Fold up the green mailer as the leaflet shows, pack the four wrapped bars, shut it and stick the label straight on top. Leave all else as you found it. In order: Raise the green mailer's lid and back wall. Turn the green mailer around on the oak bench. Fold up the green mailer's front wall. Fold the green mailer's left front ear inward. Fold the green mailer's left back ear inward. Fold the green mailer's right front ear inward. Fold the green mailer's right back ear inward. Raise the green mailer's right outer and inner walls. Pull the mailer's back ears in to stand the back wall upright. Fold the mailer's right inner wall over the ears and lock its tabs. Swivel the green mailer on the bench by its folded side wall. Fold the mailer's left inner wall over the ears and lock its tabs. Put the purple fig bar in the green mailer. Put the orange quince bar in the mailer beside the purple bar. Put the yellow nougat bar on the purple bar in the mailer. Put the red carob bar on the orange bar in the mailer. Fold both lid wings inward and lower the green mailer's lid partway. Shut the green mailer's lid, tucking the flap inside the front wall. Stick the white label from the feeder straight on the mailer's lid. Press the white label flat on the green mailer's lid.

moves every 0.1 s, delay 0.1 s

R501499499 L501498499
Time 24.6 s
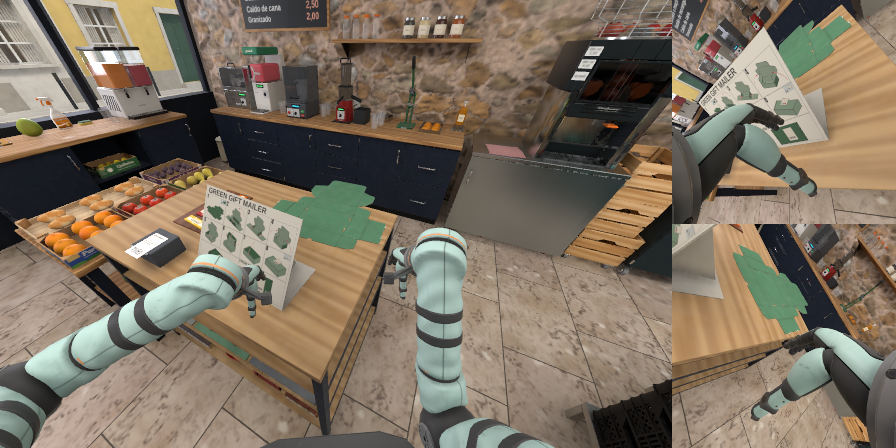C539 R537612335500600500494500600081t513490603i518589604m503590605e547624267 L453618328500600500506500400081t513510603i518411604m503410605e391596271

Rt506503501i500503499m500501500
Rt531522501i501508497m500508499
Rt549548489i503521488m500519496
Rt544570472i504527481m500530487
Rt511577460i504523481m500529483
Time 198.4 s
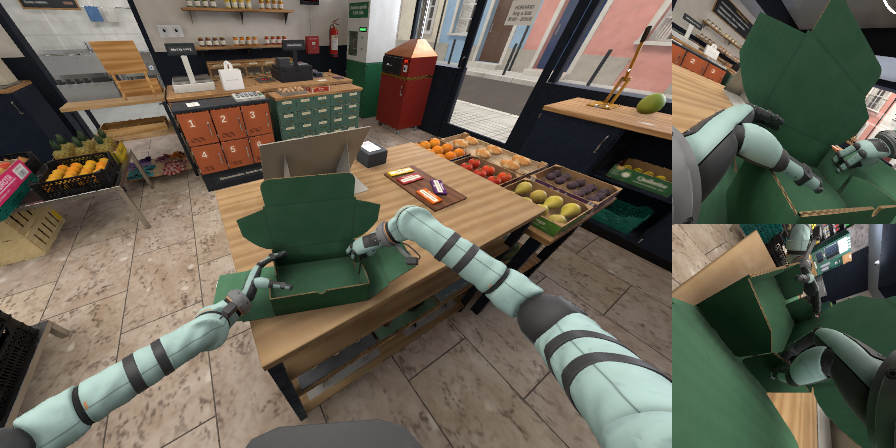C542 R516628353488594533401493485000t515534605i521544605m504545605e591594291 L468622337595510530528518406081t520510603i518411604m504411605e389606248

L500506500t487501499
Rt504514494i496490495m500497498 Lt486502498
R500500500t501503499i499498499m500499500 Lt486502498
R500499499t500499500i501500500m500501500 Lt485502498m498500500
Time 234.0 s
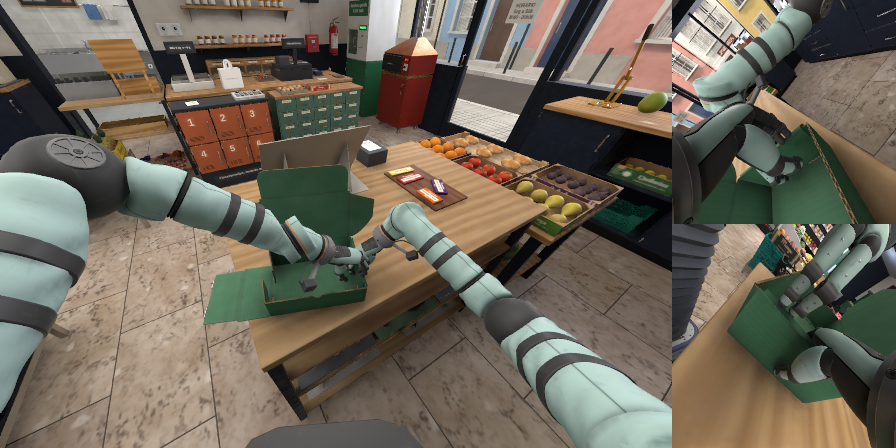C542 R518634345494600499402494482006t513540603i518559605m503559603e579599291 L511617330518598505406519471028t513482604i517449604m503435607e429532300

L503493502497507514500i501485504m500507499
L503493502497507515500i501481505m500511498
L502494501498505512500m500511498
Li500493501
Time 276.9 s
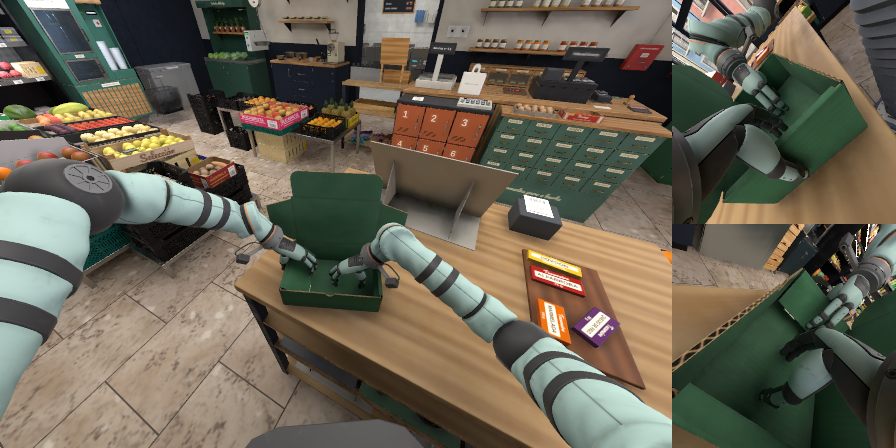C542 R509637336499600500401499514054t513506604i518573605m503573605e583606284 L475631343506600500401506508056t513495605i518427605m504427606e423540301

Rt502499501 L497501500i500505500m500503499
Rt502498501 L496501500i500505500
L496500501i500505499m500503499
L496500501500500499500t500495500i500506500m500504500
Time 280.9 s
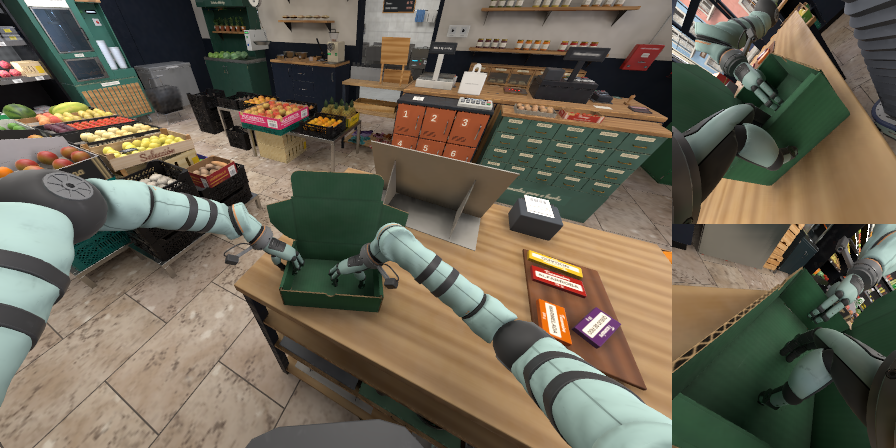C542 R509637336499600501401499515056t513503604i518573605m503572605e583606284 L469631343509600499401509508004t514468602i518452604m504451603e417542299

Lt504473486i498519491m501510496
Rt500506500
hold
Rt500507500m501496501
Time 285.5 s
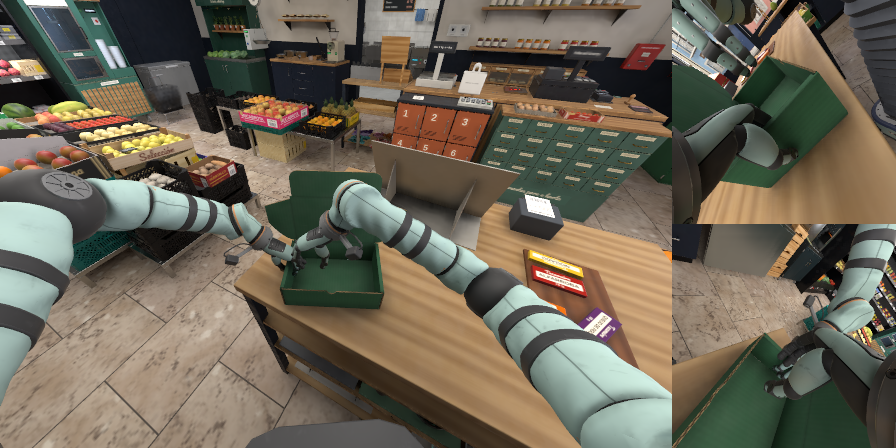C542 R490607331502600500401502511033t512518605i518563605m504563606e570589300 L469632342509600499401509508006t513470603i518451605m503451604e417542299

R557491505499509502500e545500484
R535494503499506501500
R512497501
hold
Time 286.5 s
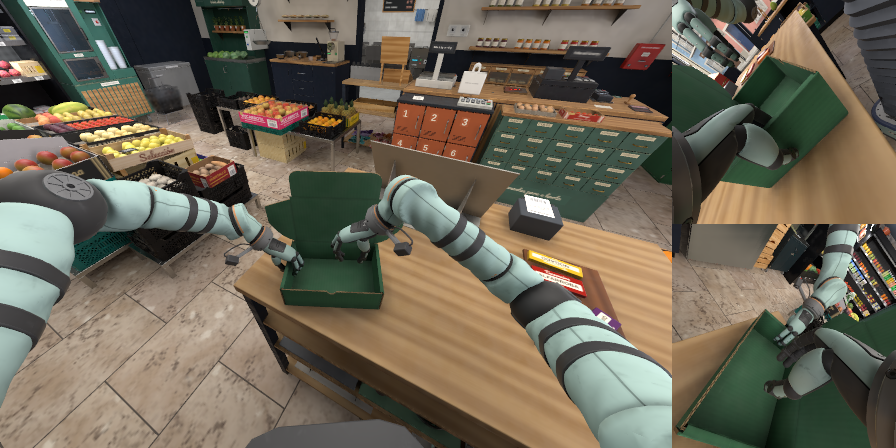C542 R509605333500600500402500522031t512517605i518561605m504562605e588590294 L469632343509600499401509508006t513470604i518451605m504451604e417542299

hold
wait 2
Rt500499500i500503500
Rt500488501i500515499m500508500
Rt498470497i500531495m500525498
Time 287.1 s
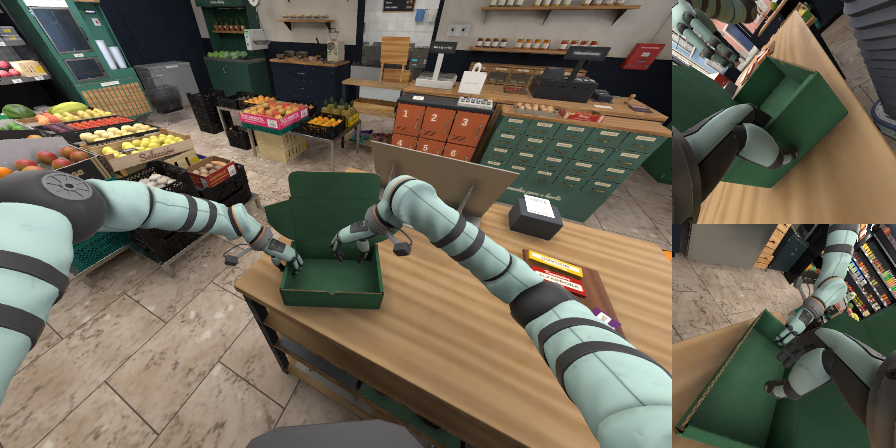C542 R509605333500600500402500522032t512517605i518562605m504562605e588590294 L469632342509600499401509508006t513470604i518451605m504451604e417542299

Rt500461491i500538489m500540491
Rt500465486i500533487m500537488
Rt500477487i500521489
Rt501488491i500511493m500513492
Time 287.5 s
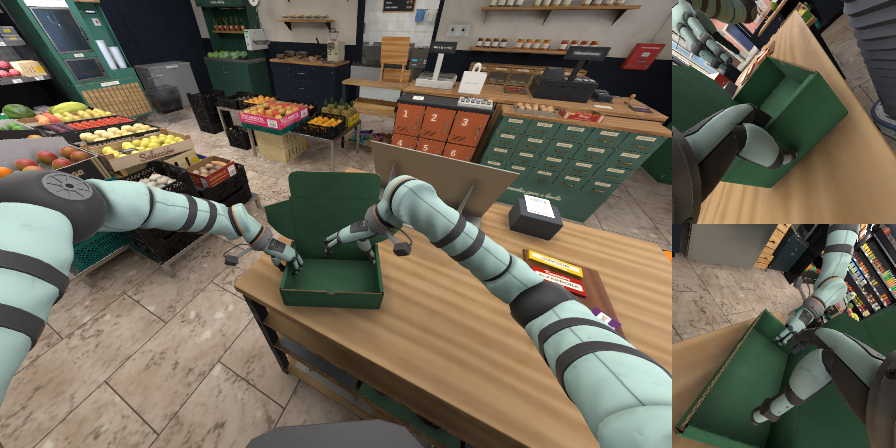C542 R509605333500600500402500522081t512481599i518599597m504597599e588590294 L469632342509600499401509508006t513470604i518451605m504451604e417542299

Rm500507495
Rt501497497
R512500499t500505504i500491506m500493505 Lt500498499i500502499m500501499
R532502499500502500500t500512508i500486510m500488509 Lt500499500i500501500m500501500
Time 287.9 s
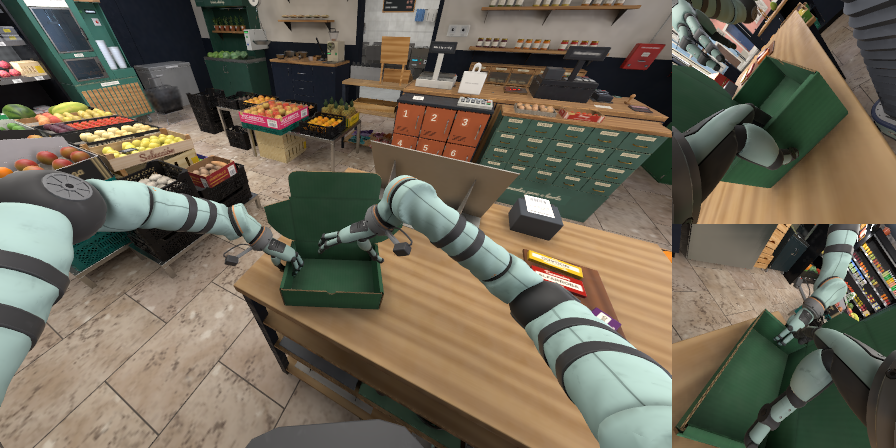C542 R509605333500600500402500522081t513469590i518610590m503610591e588590294 L469632342509600499401509508006t513470604i518451605m504451604e417542299

R546502499500503500500t500511508i500486510m500488509 Lt500501500i500499500m500499500
R551503499500503500500t500508505i500488508m500488508e532502476 Lt500502500i500498500m500498500
R551503499500503500500t500504503i500487507m500488507e530502475 Lt500503500i500497500m500497500
R550503499500503500500t500503502i500486505m500488505e528499475 Lt500503500i500497500m500497500
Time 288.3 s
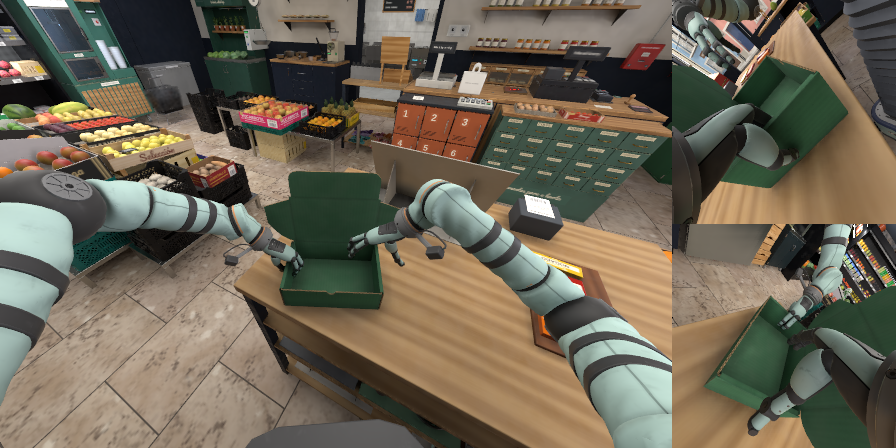C542 R526606333500600500403500525081t513480598i518596601m503598601e601590286 L469632342509600499401509508008t513471604i518450605m504450604e417542299

R550503499500503499500t500504502i500487502m500488502e527497475 Lt500509500i500491500m500491500
R550502498500503499500t500506503i500493500m500488500e524495475 Lt500515501i500486500m500486501
R549502496499504499500t500508504i500496500m500490500e523495474 L500489498t500516501i500484500m500484501
R549502494499507499500t500510503i500496500m500495500e522494472 L500473499
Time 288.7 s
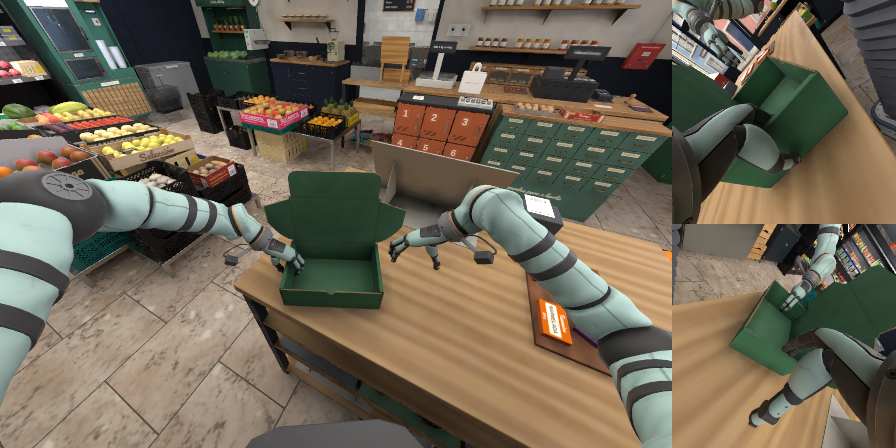C542 R549608333499600500405499530081t513485601i518580605m504583605e613589274 L469632342509600499401509508025t513479604i518442605m504442605e417542299

R549501491500509500500t500512502m500497500e521494469 L499463499
R549500488500509500500t500512501e519494467 L498460499t500503500
R549500486500510499500t500503501i500497500m500498500e517494467 L492466498497496498500
R548500487500511499500t500512502i500490501m500494500 L482476498492489494500e478497490
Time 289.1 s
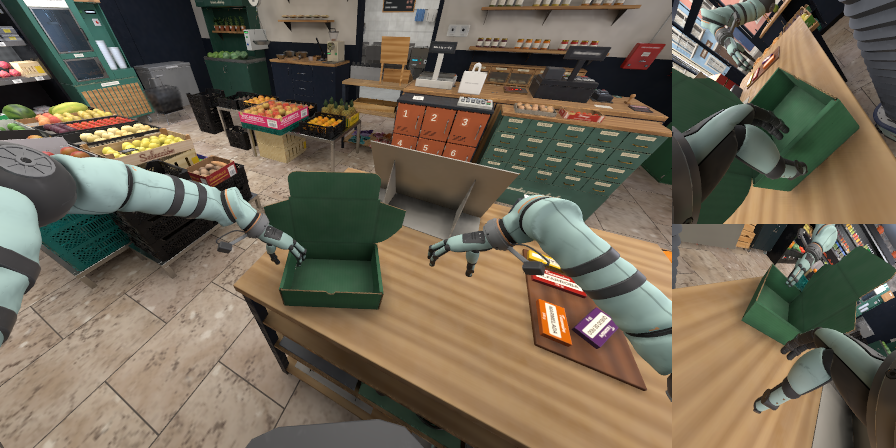C542 R570609330499600500409499541066t513498605i518576605m504577605e623587259 L468618343509600499401509508047t513490605i518431605m504431605e415532296

R547501487499511499500t500502499i500501500m499500500 L472484500488484490500
R546500487499511499500t500500499i500503500m500501500 L466488500486481489500
R547500487500511499500m500503500 L464490499486480489500
R549500486500511499500t500497500i500501500m500501500e505497475 L465490498486480488500e472511484
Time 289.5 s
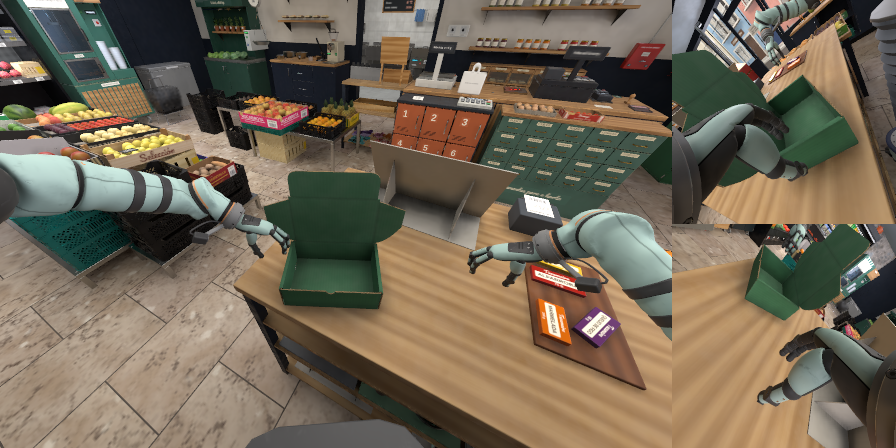C542 R592610324499600500417499555059t513503605i518574606m503575605e629584245 L458610342522597487403520483048t513491605i518430605m504431605e404531291

R549500485500510499500t501512501i500491500m500496500e503499478 L467491499485480488500e474514485
R548501486500510499500t500501500i500501500m500501500e502499481 L470491502485480489500e480512487
R548501486499511499500t500503500i500498500m500499500e501499484 L475491508486480489500
R549501486499511499500t500496499i500505500m500502500 L482492515486480489500
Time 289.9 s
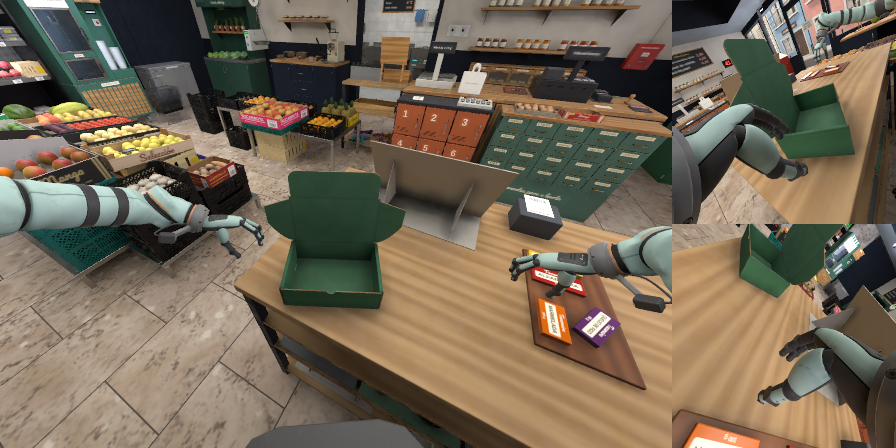C542 R613610319499600501427499568054t513506606i518571606m503574605e630583234 L445606342544587477418528450048t513491605i518430605m504431605e393535284

R549501487500511500500t500498499 L489493521486481489500
R549501486500511500500 L495494527486480489500
R549501486499511499500m500501500 L499493530486480489500
R548501486499511499500 L499493530486480489500
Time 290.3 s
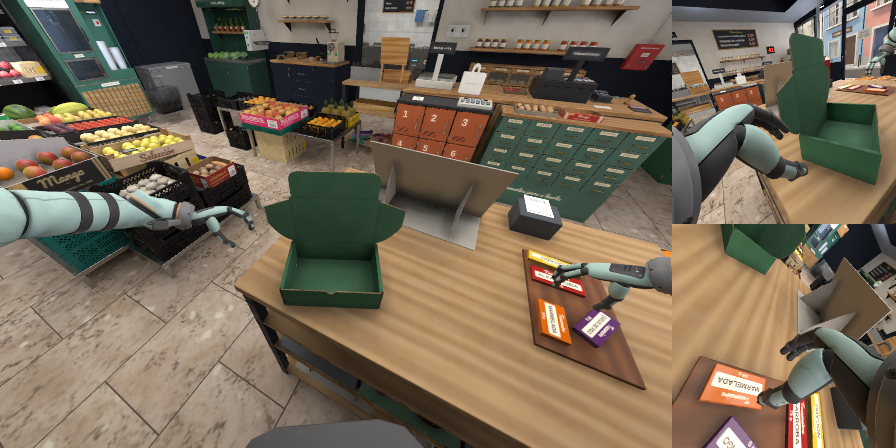C542 R635611313499600501439499579060t513503605i518576606m503576605e631582228 L440602352565572476443526422048t513491605i518430605m504431605e392540285

R543504487500510499500 L499493531486479489500
R535509489500509499500 L500493530486479489500
R524517492500506499500 L500493530486479489500
R512527496 L500493530486479489500
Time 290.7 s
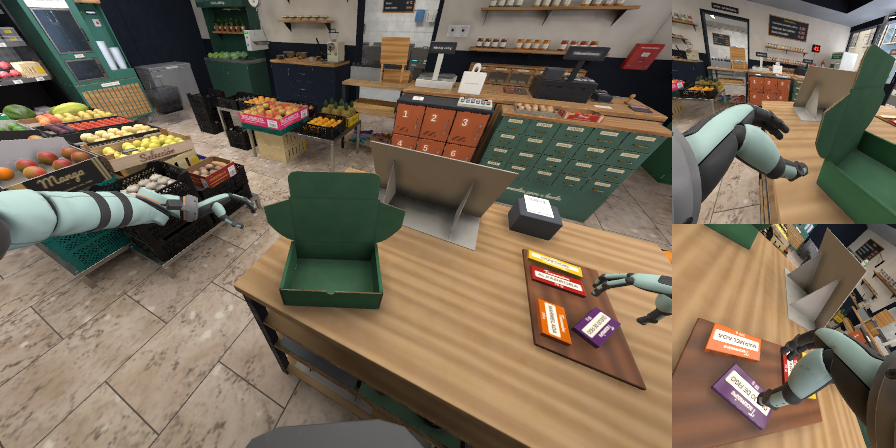C542 R654614308499600500451499587061t513502604i518576606m503576605e631581228 L440599366582554484473513405048t513491605i518430605m504431605e396544288

R503525498 L500494523490484491500
R500511499 L500497510496492496500
R499500499
hold
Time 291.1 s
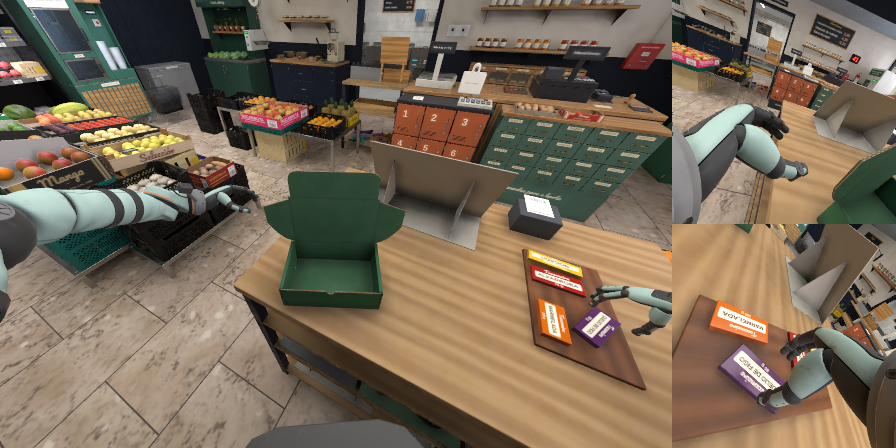C542 R657623307499600500453499588061t513502604i518576606m503576605e629586229 L440597376591542495495500400048t513491605i518430605m504431605e399546290

hold
L500498499
hold
hold
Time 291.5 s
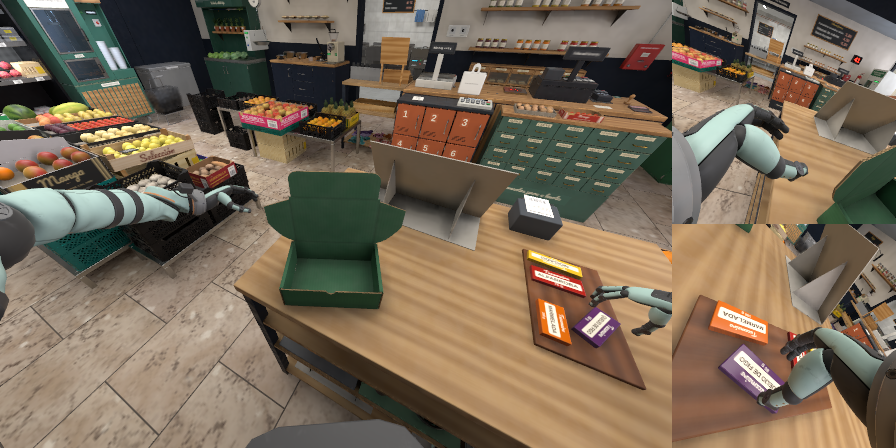C542 R657623307500600500453500588061t513502604i518576606m503576605e629586229 L440597376591542496496500400048t513491605i518430605m504431605e399545291

R498498499 L499498499
L499498499
hold
hold
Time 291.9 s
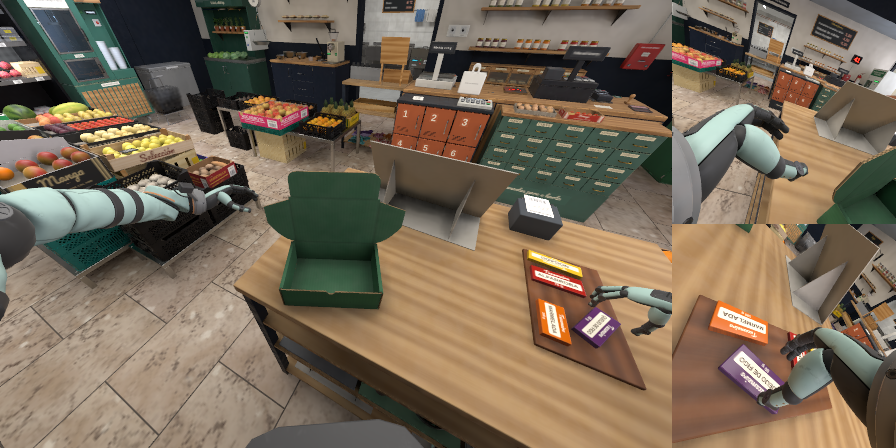C542 R657623307500600500453500588061t513502604i518576606m503576605e629586229 L440597376591542496496500400048t513491605i518430605m504431605e399545291

R498513499500501500500
R498527498
R498526498500501500500
R499519498
